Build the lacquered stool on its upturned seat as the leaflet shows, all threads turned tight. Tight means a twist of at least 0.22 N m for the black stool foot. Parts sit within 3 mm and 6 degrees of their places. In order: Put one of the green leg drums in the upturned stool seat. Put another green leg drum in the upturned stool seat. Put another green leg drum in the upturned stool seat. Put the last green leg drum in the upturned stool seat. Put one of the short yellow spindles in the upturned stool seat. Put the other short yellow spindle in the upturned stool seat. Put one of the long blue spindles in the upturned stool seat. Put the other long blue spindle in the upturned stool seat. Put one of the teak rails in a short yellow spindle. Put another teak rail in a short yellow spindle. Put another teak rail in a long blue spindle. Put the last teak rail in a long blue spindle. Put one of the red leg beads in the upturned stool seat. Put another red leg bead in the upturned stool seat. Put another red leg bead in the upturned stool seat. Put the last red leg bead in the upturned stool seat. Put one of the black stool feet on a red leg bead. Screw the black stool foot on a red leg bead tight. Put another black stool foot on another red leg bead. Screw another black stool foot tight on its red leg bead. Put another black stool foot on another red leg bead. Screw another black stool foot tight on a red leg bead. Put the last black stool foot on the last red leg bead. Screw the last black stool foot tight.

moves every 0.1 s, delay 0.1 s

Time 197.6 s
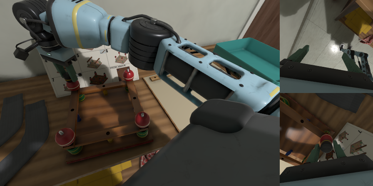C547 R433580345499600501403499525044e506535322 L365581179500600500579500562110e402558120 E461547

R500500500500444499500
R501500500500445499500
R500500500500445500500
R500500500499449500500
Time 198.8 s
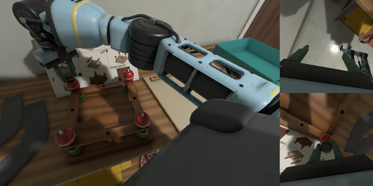C547 R433580345499600500443500418035e506535322 L365581179500600500579500562110e402558120 E461547

R500500500500523500490
R500500500500543500500
R500500500500553500500
R500500500500556500500
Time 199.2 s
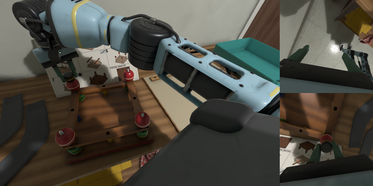C547 R433580345499600500420500440035e506535322 L365581179500600500579500562110e402558120 E461547

R500500500500556500500
R500500500500556500500
R500500500500555500500
R500500500500555500500
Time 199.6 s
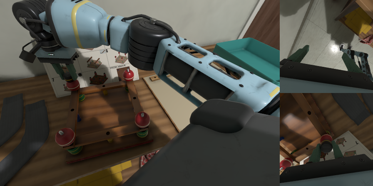C547 R433580345500600500404499529035e506535322 L365581179500600500579500562110e402558120 E461547

R500500500500556500500
R500500500500556500500
R500500500500556500500
R500500500500556500500
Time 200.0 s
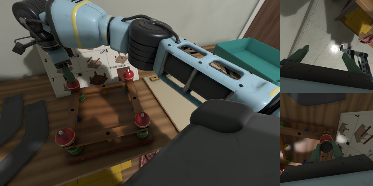C547 R433580345500600500448499586035e506536322 L365581179500600500579500562110e402558120 E461547

R500500500500556500500
R500500500500556500500
R500500500500556500500
R500499500500556500500
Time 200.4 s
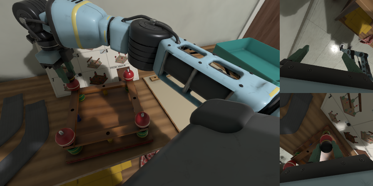C547 R433580345500600500538500592035e506536322 L365581179500600500579500562110e402558120 E461547

R500499500500556500500
R500499500500556500500
R500499500500555500500
R500499500500555500500
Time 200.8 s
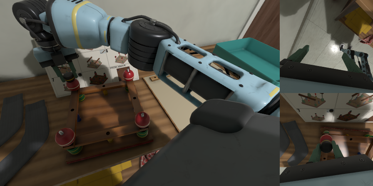C547 R433580345500600500594500533035e506536322 L365581179500600500579500562110e402558120 E461547

R500499500500555500500
R500499500500552500500
R500499500500532500500
R500499500500511500500
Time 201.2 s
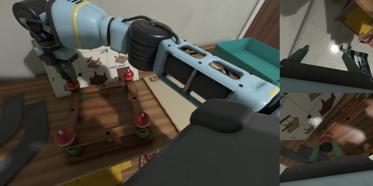C547 R433580345499600500591501459035e506536322 L365581179500600500579500562110e402558120 E461547

hold
hold
R500499500500500500510
R500499500500500500509
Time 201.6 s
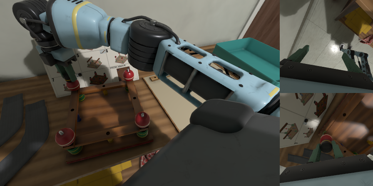C547 R433580345499600500590501456035e506536322 L365581179500600500579500562110e402558120 E461547

hold
hold
R500501500500496500500
R500500500500477500500
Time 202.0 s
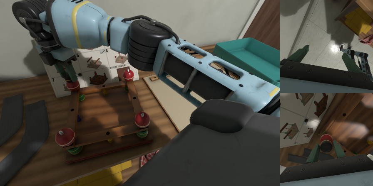C547 R433580345499600500590501456044e506536322 L365581179500600500579500562110e402558120 E461547

R500500500500457500500
R500500500500447500500
R500500500500445500500
R500500500500444500500
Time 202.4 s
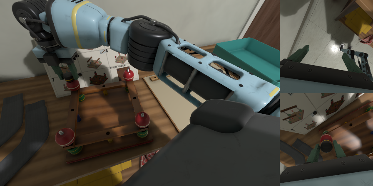C547 R433580345500600500600500507044e506536322 L365581179500600500579500562110e402558120 E461547

R500500500500444500500
R500500500500444500500
R500500500500444500500
R500500500500444500500
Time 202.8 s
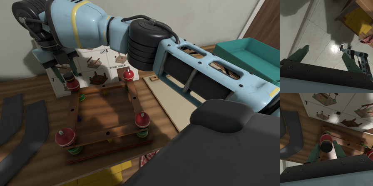C547 R433580345500600500561500579044e506536322 L365581179500600500579500562110e402558120 E461547

R500500500500445500500
R500500500500445500500
R500500501500444500500
R500500501500444500500
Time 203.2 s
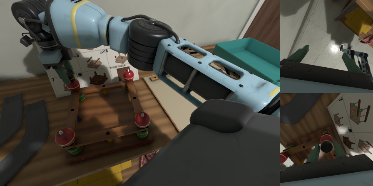C547 R433580345500600501483499599044e506535322 L365581179500600500579500562110e402558120 E461547

R500500500500444500500
R500500500499444500500
R500500500499444500500
R500500499500444500500
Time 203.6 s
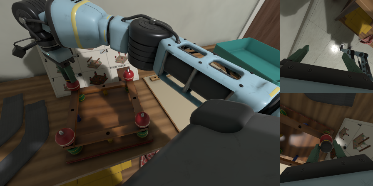C547 R433580345500600501415500553044e506535322 L365581179500600500579500562110e402558120 E461547

R500500500500445500500
R500500500500444500500
R500500500500444500500
R500500500500445500500
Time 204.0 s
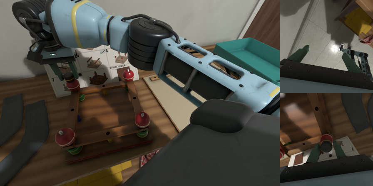C547 R433580345499600501407500463044e506535322 L365581179500600500579500562110e402558120 E461547

R500500500500450500500
R500500500500468500500
hold
hold
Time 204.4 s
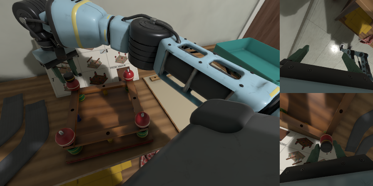C547 R433580345499600500442500418044e506535322 L365581179500600500579500562110e402558120 E461547

R500500500500500500460
R500500500500500500460
R500500500500500500461
hold
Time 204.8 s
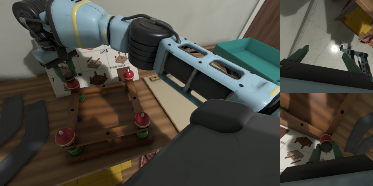C547 R433580345499600500444500417035e506535322 L365581179500600500579500562110e402558120 E461547

R500500500500504500500
R500500500500523500500
R500500500500544500500
R500500500500554500500
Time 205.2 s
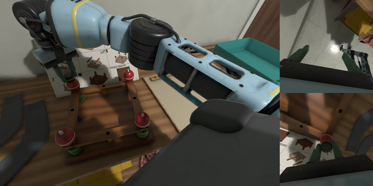C547 R433580345499600500426500433035e506535322 L365581179500600500579500562110e402558120 E461547

R500500500500555500500
R500500500500556500500
R500500500500556500500
R500500500500556500500
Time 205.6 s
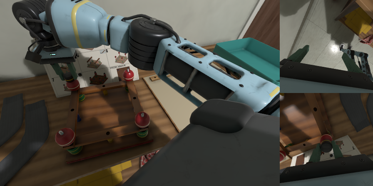C547 R433580345499600501400499499035e506535322 L365581179500600500579500562110e402558120 E461547

R500500500500556500500
R500500500500556500500
R500500500500555500500
R500500500500555500500
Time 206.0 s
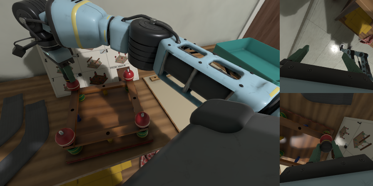C547 R433580345500600501432499573035e506535322 L365581179500600500579500562110e402558120 E461547

R500500500500556500500
R500500500500556500500
R500500500500556500500
R500500500500556500500
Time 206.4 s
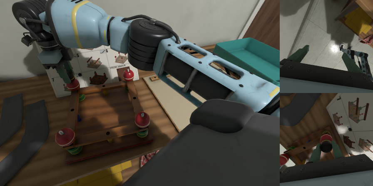C547 R433580345500600500518500598035e506536322 L365581179500600500579500562110e402558120 E461547

R500500500500556500500
R500500500500556500500
R500500500500556500500
R500500500500556500500
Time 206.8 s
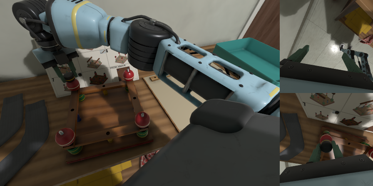C547 R433580345500600500579500561035e506536322 L365581179500600500579500562110e402558120 E461547

R500499500500555500500
R500499500500555500500
R500499500500551500500
R500499500500532500500
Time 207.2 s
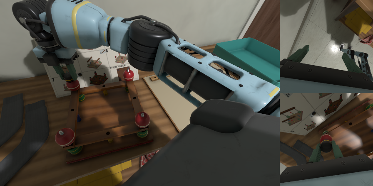C547 R433580345500600500598500483035e506536322 L365581179500600500579500562110e402558120 E461547

hold
R500499500500502500500
hold
hold
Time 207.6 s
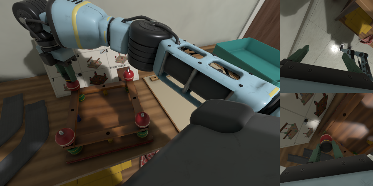C547 R433580345500600500589500455035e506536322 L365581179500600500579500562110e402558120 E461547

R500499500500500500510
hold
hold
hold
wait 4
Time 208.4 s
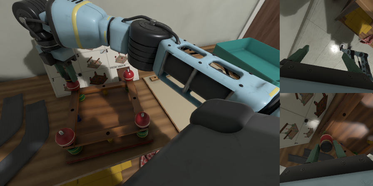C547 R433580345499600500589501455045e506536322 L365581179500600500579500562110e402558120 E461547

R500501500500496500500
R500501500500477500500
R500500500500456500500
R500500500500447500500
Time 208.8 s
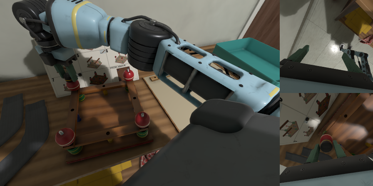C547 R433580345500600500595500469045e506536322 L365581179500600500579500562110e402558120 E461547

R500500500500445500500
R500500500500444500500
R500500500500444500500
R500500500500445500500
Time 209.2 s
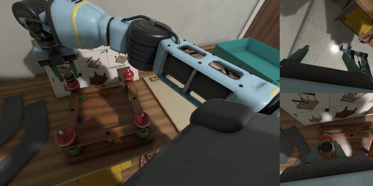C547 R433580345500600500588500548045e506536322 L365581179500600500579500562110e402558120 E461547

R500500500500445500500
R500500500500445500500
R500500500500444500500
R500500501500444500500
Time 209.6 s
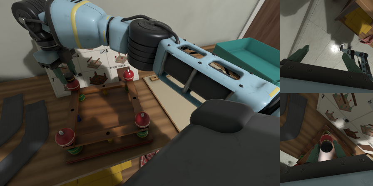C547 R433580345500600500514500599045e506536322 L365581179500600500579500562110e402558120 E461547

R500500501500444500500
R500500500500444500500
R500500500499444500500
R500500500499444500500
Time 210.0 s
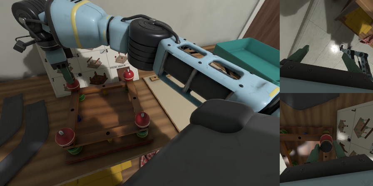C547 R433580345500600501436499577045e506535322 L365581179500600500579500562110e402558120 E461547

R500500499500445500500
R500500500500444500500
R500500500500444500500
R500500500500444500500
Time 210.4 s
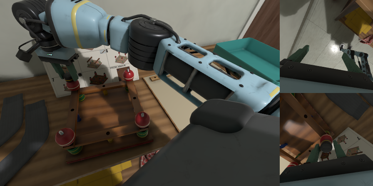C547 R433580345500600501400500504045e506535322 L365581179500600500579500562110e402558120 E461547

R500500500500445500500
R500500500500445500500
R500500500500449500500
R500500500500468500500
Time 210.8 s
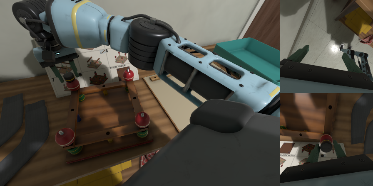C547 R433580345499600501422500437045e506535322 L365581179500600500579500562110e402558120 E461547

R500500500500489500500
hold
R500500500500500499460
R500500500500500499460
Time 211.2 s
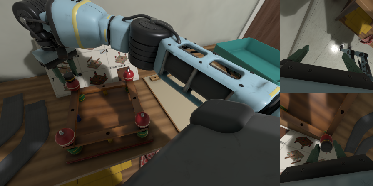C547 R433580345499600500443500418043e506535322 L365581179500600500579500562110e402558120 E461547

R500500500500500500464
R500500500
R500500500500504500500
R500500500500523500500
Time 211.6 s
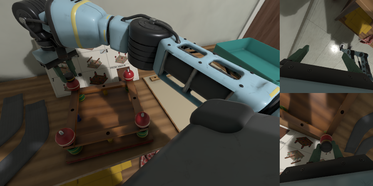C547 R433580345500600500443500418034e506535322 L365581179500600500579500562110e402558120 E461547

R500500500500544500500
R500500500500553500500
R500500500500555500500
R500500500500556500500
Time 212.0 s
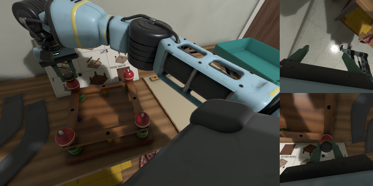C547 R433580345500600500405500468034e506535322 L365581179500600500579500562110e402558120 E461547

R500500500500556500500
R500500500500556500500
R500500500500556500500
R500500500501556500500
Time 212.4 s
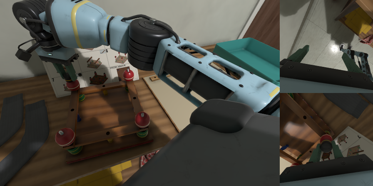C547 R433580345500600500412500548034e506535322 L365581179500600500579500562110e402558120 E461547

R500500500501556500500
R500499500500556500500
R500499500500555500500
R500499500500556500500
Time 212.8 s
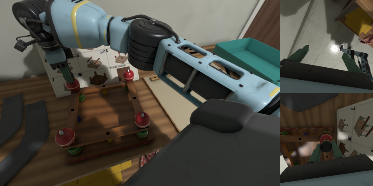C547 R433580345500600500467500594034e506536322 L365581179500600500579500562110e402558120 E461547

R500499500500556500500
R500499500500556500500
R500499500500556500500
R500499500500556500500
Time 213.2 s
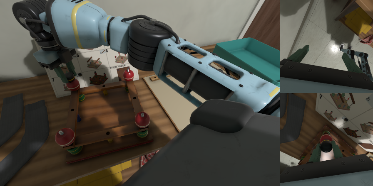C547 R433580345500600500548500588034e506536322 L365581179500600500579500562110e402558120 E461547

R500499500500555500500
R500499500500555500500
R500499500500555500500
R500499500500555499500
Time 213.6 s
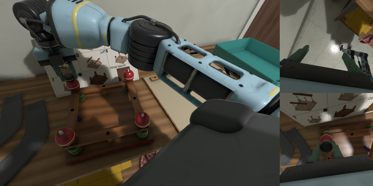C547 R433580345499600500599501513034e506536322 L365581179500600500579500562110e402558120 E461547

R500499500500551499500
R500499500500532500500
R500499500500512500500
hold
